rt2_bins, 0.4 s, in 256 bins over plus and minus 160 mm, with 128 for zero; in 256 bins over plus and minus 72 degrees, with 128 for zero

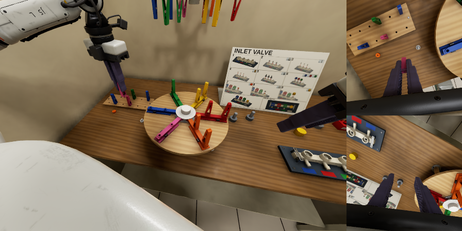R 433 -138 234, 36 10 -93, -55 83 -12, 50. L 403 418 186, 2 1 -100, 6 -100 -1, 11. Base. Head 28 46. Camera 141 38 444, 61 33 -72, 47 -88 0

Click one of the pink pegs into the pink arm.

0 128 128 128 128 128 128 156 95 40 140 128 129 116 255 128 128 128 128 128
